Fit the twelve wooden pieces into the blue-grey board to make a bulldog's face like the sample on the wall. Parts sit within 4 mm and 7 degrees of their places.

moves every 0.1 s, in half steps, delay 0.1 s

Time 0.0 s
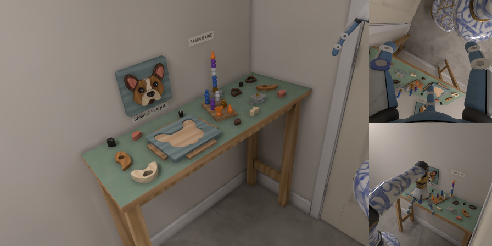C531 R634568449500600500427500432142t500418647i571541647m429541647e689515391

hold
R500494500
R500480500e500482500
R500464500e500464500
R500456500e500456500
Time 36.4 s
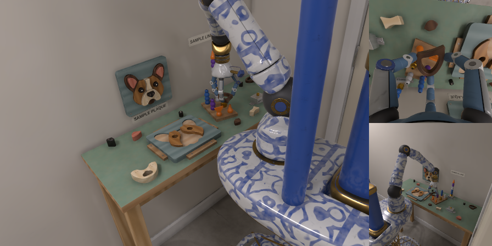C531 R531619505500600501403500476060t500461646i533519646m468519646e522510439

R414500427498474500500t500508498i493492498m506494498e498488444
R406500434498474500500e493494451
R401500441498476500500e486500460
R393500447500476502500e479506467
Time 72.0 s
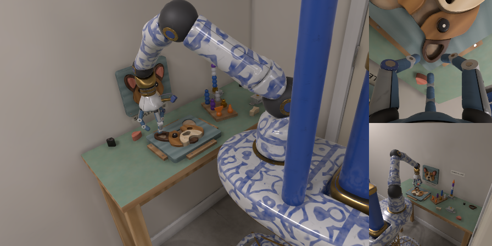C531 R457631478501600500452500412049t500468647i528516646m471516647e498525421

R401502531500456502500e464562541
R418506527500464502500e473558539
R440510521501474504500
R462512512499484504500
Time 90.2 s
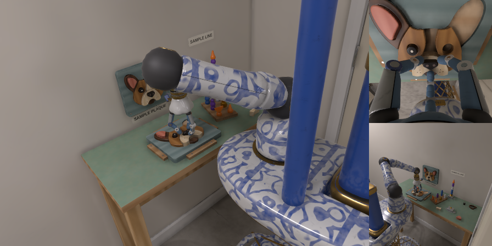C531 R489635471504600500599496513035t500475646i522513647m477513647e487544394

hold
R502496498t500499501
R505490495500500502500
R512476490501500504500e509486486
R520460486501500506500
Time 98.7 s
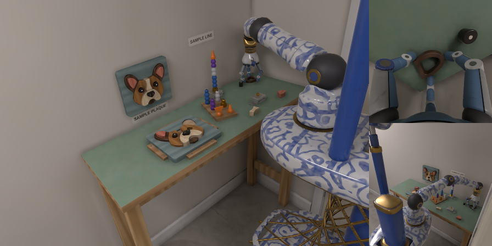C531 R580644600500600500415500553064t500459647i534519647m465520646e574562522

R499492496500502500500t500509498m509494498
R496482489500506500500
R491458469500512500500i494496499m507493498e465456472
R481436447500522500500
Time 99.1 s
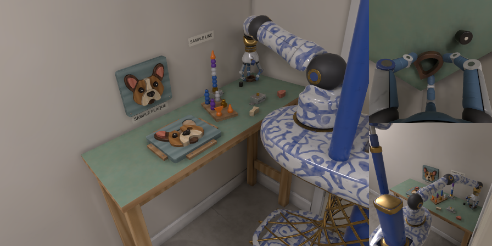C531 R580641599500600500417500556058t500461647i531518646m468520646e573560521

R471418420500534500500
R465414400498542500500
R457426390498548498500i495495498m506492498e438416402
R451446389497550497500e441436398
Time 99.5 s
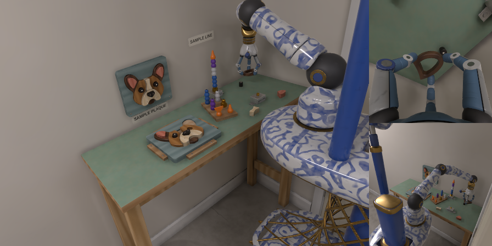C531 R573625581499600501434499575058t500461647i531518646m468520646e561541507

R445470389496550499500e447450400
R444488393498552500500e454464404
R440498394498552500500e456474404
R435500397498550498500e460484405
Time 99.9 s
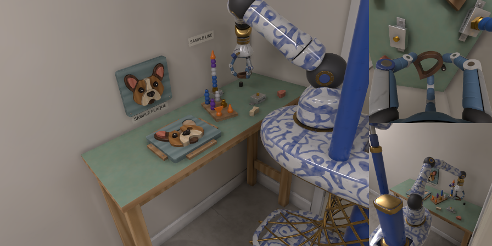C531 R562620558499600501467499594058t500461647i530518646m468519646e549529485

R432500403498550498500e464490406
R427500406498552500500e467496409
R425500407498552500500e471502409
R422500411498550500500i496495499m506492498e473510410
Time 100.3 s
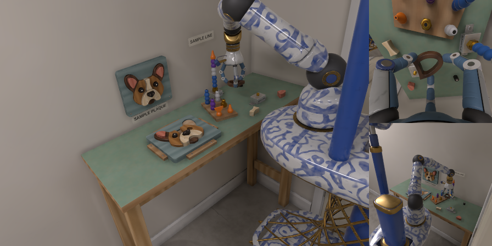C531 R546619538500600501504499600058t500461647i530518646m468519646e541526464

R417500416498550500500e477516413
R414500419498550500500e480520417
R411500422500550500500e483526422
R408502426500550502500e483530429
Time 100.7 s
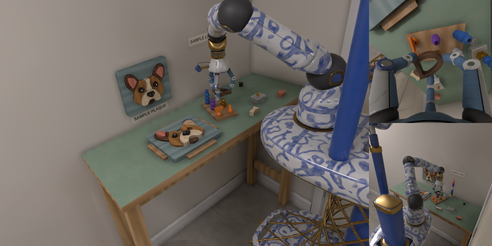C531 R528620520501600500540499592059t500461647i531518646m468519646e536529445

R403506429500552502500e484536437
R400512432500552502500e483540447
R403526437500548502500i497495499m506492498e483546459
R411538447500542502500e480550471
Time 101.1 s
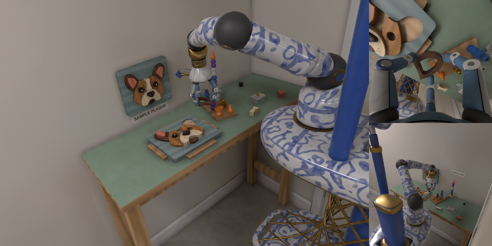C531 R507621505500600501571499571059t500461647i531518646m468519646e532537431

R429550459498532500500
R450552474498524502500
R472544488500514502500
R490532498
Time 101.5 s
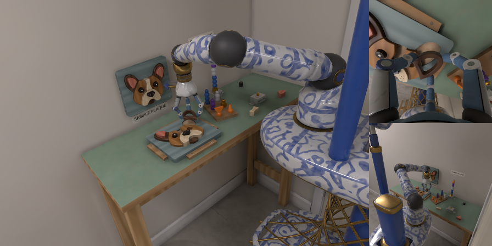C531 R493631497501600500585500553059t500461647i531517646m468519646e528547427

R498518500
hold
hold
hold
hold
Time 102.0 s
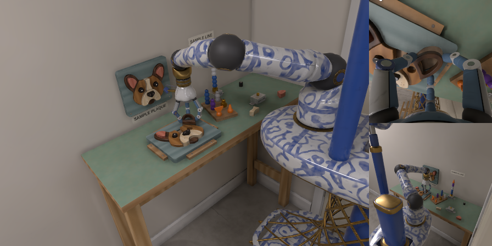C531 R492635497500600500585500553059t500461647i531517646m468519646e527549427

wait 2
R500500502
R499502504500498500500i498495499
R499502506500496500500
R499502506500496500500
R499504504
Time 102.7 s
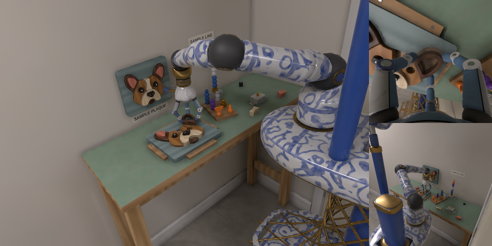C531 R492635498500600500584500554059t500461647i531517646m468519646e527550428

R500504502500498500500
R500506500
R500508500i496498499
R502510500
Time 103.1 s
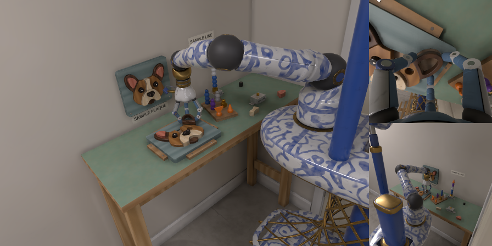C531 R492636498500600500583500555059t500461647i532516646m467519646e526550428

R502510500
R500510500
R500508500
R500504500
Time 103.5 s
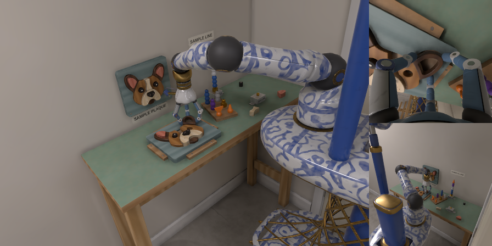C531 R492638498500600500583500555059t500461647i532516646m467519646e526551429

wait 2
Rt500504499i498499500m504496499
Rt500499500i500499500m501500500
Ri501500500m499500500
Rt500499500i502501500m498501500
Rt500498500i502502500m498501500
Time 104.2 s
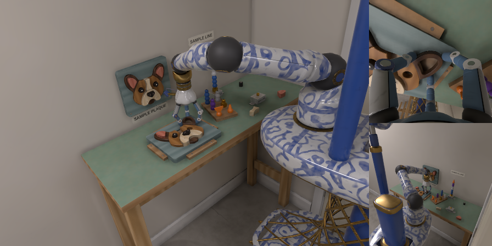C531 R492639498500600500583500555062t500459647i533516646m466520647e526551429

Rt500497500i503502500m497501500
Rt500494500i506505500m495503500
Rt500496500
Rt500498500i504504500
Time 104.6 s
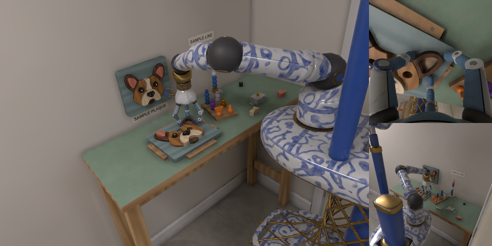C531 R492639498500600500583500555070t500455647i537520646m462522647e526551429

hold
R504496501e501502494
R508488502e503496495
R524470503500498500500e510480494
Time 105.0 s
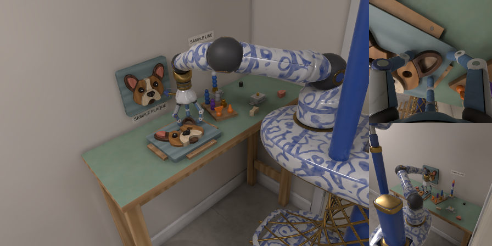C531 R493639498500600500583500555075t500454647i539522646m460523646e526552428

R550448507500494500500e519460490
R578432516500492500500e526444492
R603424525500490500500e533434497
R616436532500488498500e533436509
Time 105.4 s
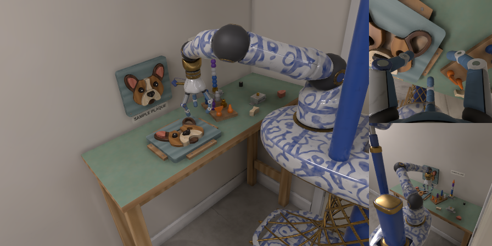C531 R505627501499600500581500559075t500454647i539522646m460523646e530544426

R620456539498486498500e525446524
R616478549498486498500e516460538
R608492557500486498500e510470554
R600496564500486498500e506478565
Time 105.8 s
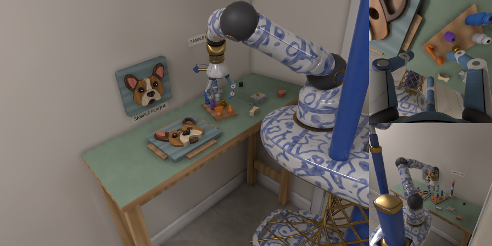C531 R530619509499600500574501567075t500454647i539522646m460523646e536531431

R593498570500486498500e505484577
R581500578500486498500e505490585
R572500582500486498500e504498589
R564500590500486498500e507504594
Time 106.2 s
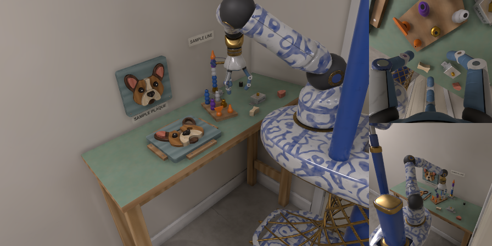C531 R549619524499600500567501574075t500454647i539522646m460523646e537527447

R556500597500486498500e511510599
R548500603502486500500e514518600
R539500607502486500500e516526600
R530502613502486500500e522534603
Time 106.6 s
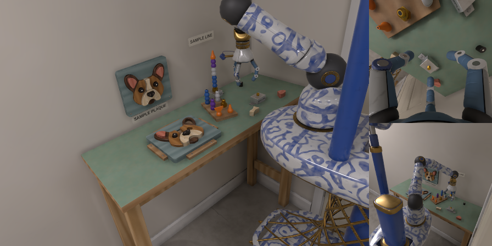C531 R561619545500600499559500581075t500454647i539522646m460523646e540529469

R522508622502486500500e527544607
R513518624502486500500e533554606
R505532622502488502500e538566603
R499544604502490502500
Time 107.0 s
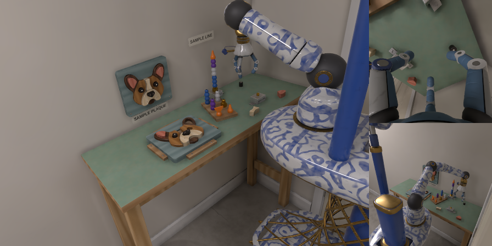C531 R565621571501600499550500587075t500454647i539522646m460523646e546539491

R496554579503492503500
R493550548
R495538523
R496524507502500500500
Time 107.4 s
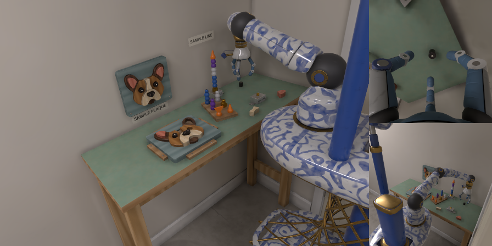C531 R565632586500600499546501589075t500454647i539522646m460523646e553552507

R498510502
hold
R498500500
hold
hold
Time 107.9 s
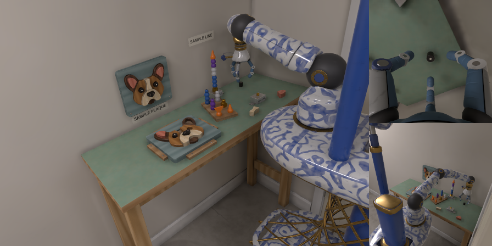C531 R565634586500600500546500589075t500454647i539522646m460523646e554554508

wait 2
R500502500t500506500i495498500m505497500
R500504500t500511500i490495500m510494500
R502508500t500512500i490494500m510494500
R502512500500498500500t500512500i490494500m510494500
R502514500m507496500
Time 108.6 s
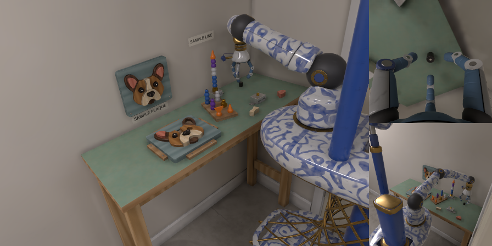C531 R565635586500600500546500589058t500463647i532519646m468519647e553554508

R500516500t500504499i496497499m505497499
R500518500t500502500i499500500m501499500
R500518500i499499500m501500500
R500514500t500504499i497498499m504498499
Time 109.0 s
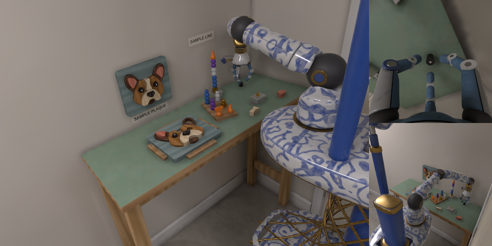C531 R565638586500600500545500589043t500471646i526515646m474515646e554556509

R500512500t500502500i499500500m501499500
R500510500m501499500
R500506500t500503499i496498499m504497499
Rt500500501i498499501m501499501
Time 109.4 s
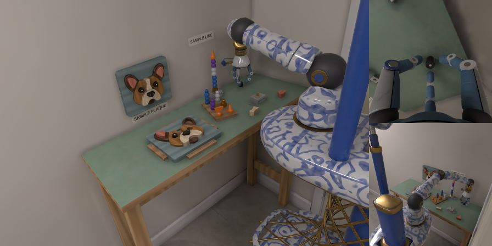C531 R565641586500600500545500589039t500473646i525515646m476514646e553557509

R500500500t500503499i497498499m503498499
Rt500499501i501500501m499501501
hold
Rt500501501i500500501m501500501
Rt500508500i494497500m507496500
Rt500513500i490494500m511494500
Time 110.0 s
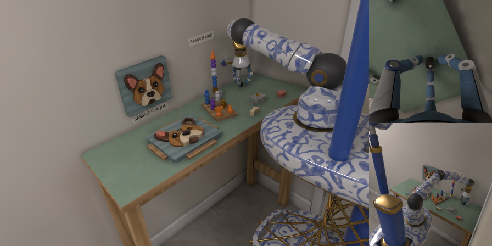C531 R565642586500600500545500589036t500474647i523513646m477513647e553557509

Ri490494500m510494500
Rt500506500i494497500m505497500
Rt500502499i499499499m502499499
Rt500505497i495497496m507496496
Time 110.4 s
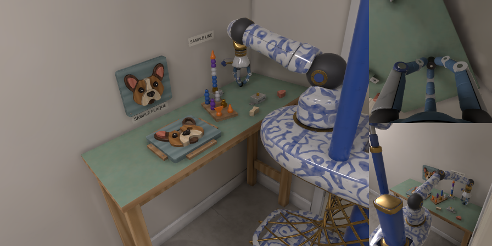C531 R565642586500600500545500589018t500485648i516509647m485508648e553557509

Rt500508496i491495495m510494494
hold
R501492494
R503480486500502500500
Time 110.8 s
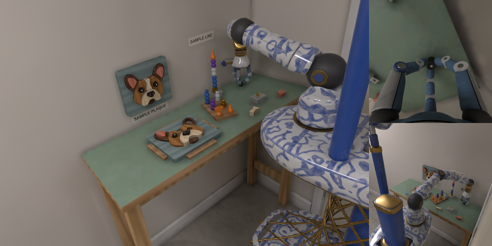C531 R565642586500600500545500589016t500485647i516509646m486508647e553557509

R504458464500504500500e479464467
R506438438500506500500e469442446
R504428409500508500500e464424422
R501430387498510498500
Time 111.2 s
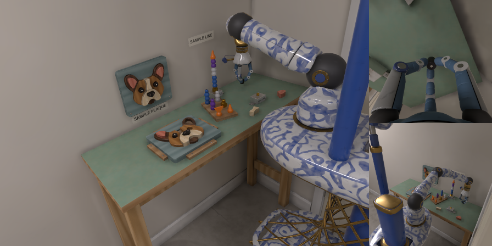C531 R566634579499600501547500588016t500485647i516509646m486508647e549549502

R495448376498512498500
R489470375498514498500
R483486377496514499500e474456396
R475496382496512499500e478470399
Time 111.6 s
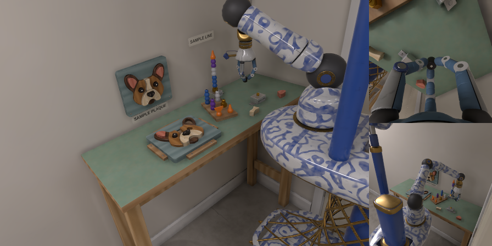C531 R565623554500600502555499584016t500485647i516509646m486508647e543533480

R468500386498512500500e483476396
R461500391498514498500
R453498397497514497500
R446500404498514500500
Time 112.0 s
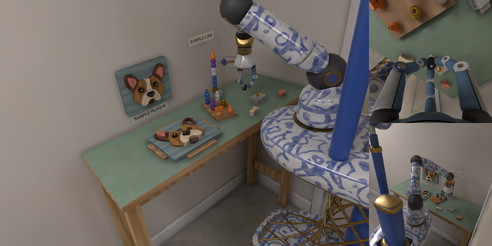C531 R558622530500600501563499578016t500485647i516509646m486508647e539527458

R437500408498514500500e498502401
R432500413498514500500e497512403
R424500419498512500500e500516410
R417500424498512500500e504518419
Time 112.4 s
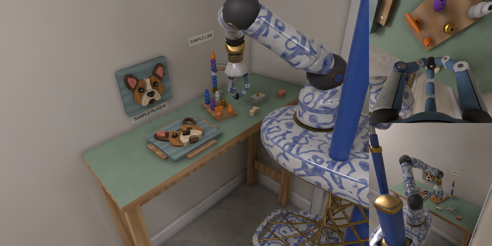C531 R545622510500600501570499571016t500485647i516509646m486508647e538527436

R408500428498512502500e502524429
R402500435500514502500
R395502439500514502500
R390504444500512502500
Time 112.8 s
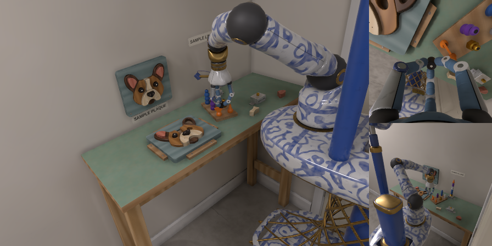C531 R525622495500600501577499564016t500485647i516509646m486508647e539532420

R388512452500512502500e483542478
R394522460498510502500e476548488
R416532473498508502500
R440538484500506502500
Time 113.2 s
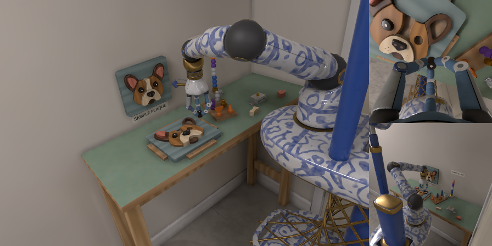C531 R502625485501600500582499557016t500485647i516509646m486508647e536541414

R467534493500504502500
R486526499
R496514501
Rm509496496
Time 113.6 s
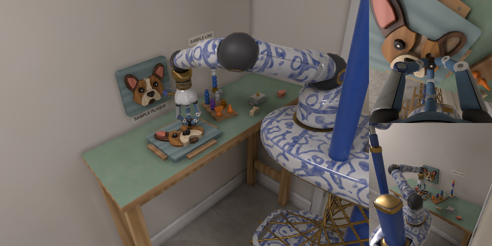C531 R493632482501600500584499554016t500485647i516509646m486508647e532546415

hold
hold
hold
R500500500
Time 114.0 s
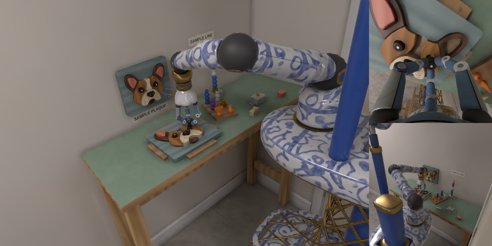C531 R493632482500600500584500555016t500486647i516509646m486509647e532547415

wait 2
R500502498
R499506496
R497506495
R498506498
R500506500
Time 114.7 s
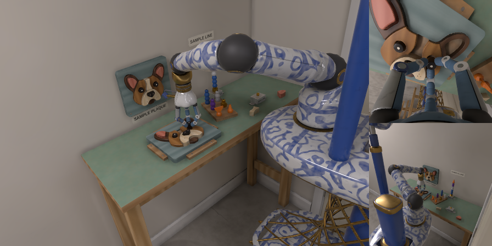C531 R492634482500600500584500555016t500486647i516509646m486509647e532547415

R500508500
R500510500
R500512500
R500510500
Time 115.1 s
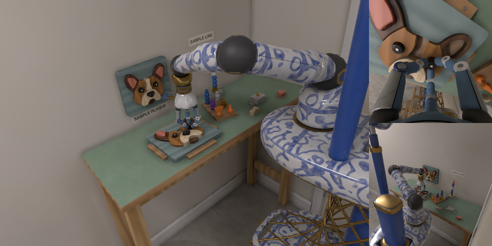C531 R493636482500600500584500555016t500486647i516509646m486509647e532548415

R500506502
R502504502
hold
R500500500
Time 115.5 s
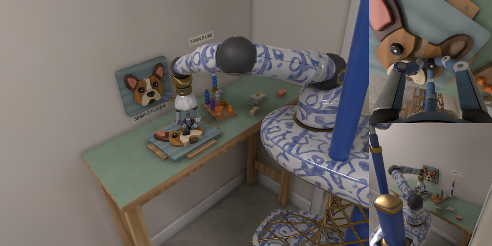C531 R492637482500600500584500555016t500486647i516509646m486508647e531549415

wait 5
Rt500505498i493496497m506496497
Rt500502499i498499499m502499499
Rt500499500i501500500m499500500
Rt500498500i501501500m499501500
Rt500498500i501501500m498501500
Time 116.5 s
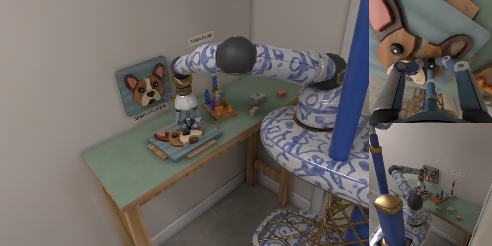C531 R492637482500600500584500555018t500485647i517510647m486509647e531549415

Rt500497500i502501500m498501500
Rt500493500i505503500m495503500
Rt500488500i509505500m491505500
Rt500488500i507504500m493504500
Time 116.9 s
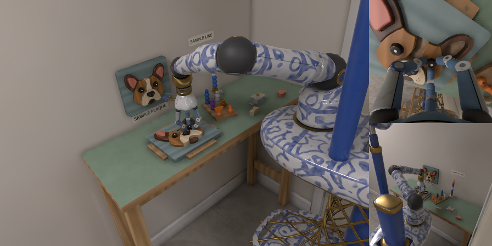C531 R492637482500600500584500555026t500480647i520511646m483511647e531549415

Rt500490500m496502500
R502498500t500499500
R504492501500498500500t500503500i502501500
R508484502500492500500i501500500
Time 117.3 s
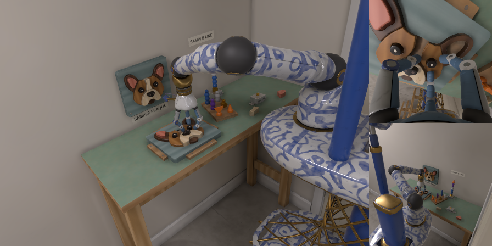C531 R493637482500600500584500555040t500470647i525515646m478513647e531548415

R519470506500480500500i498499500
R534460514500468500500i497498500
R549462519500452500500
R562474524500438500500e522454511
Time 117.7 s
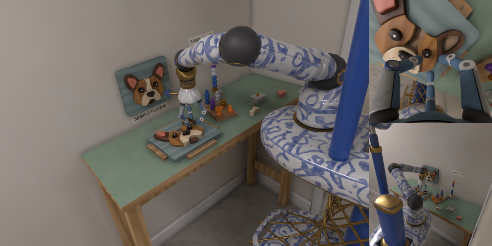C531 R498630484500600500572500569037t500473647i524514646m478513647e534543415

R570488528500432500500e519458517
R573496529500428498500e519456525
R573498529500426498500e522454532
R576498527500426498500e523454534
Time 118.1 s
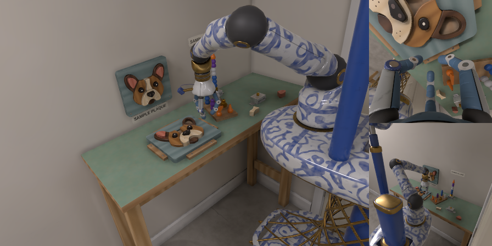C531 R513628489499600500529500596037t500473647i523513646m478513647e538533419

R576500527500426498500e524454538
R573500529500426498500e525454543
R575498529500424498500e528456547
R575498529500426498500e532458550
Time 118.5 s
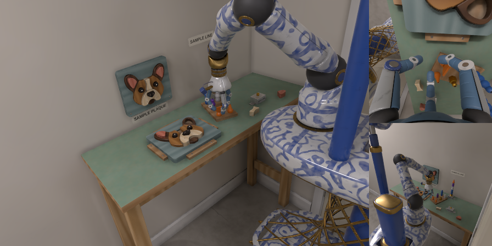C531 R529628495499600500475500597037t500473647i523513646m478513647e544522427

R575500529500426498500e535460553
R573500529500426498500e537462555
R573500529500426500500e539464554
R573500529500426500500
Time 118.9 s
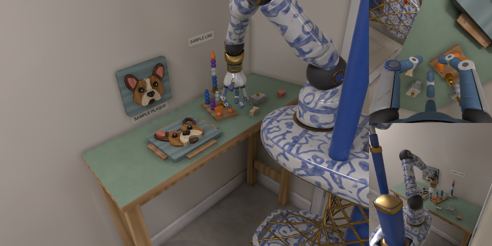C531 R545628501499600500428499570036t500473647i523513646m478513647e552513439

R570504526500432498500
R562508524500438498500
R547516519500452498500
R534524514500466498500
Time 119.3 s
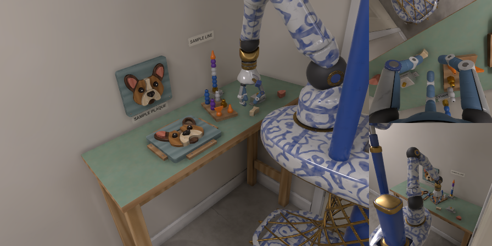C531 R560630506499600500404499528036t500473647i523513646m478513647e561507451

R517524506500482498500
R508518502500492500500
R502510500
hold
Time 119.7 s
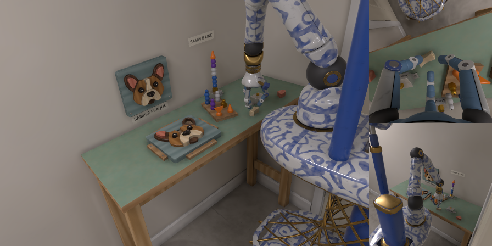C531 R563634508500600500401500516036t500473647i523513646m478513647e562507457

R500502500
hold
R500500500
hold
hold
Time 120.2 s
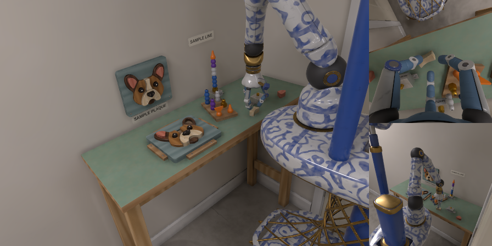C531 R563634508500600500401500516036t500473647i523513646m478513647e561507458

R500504500
R500510500
R500516500498502498500
R500522500
R500524500500500500500
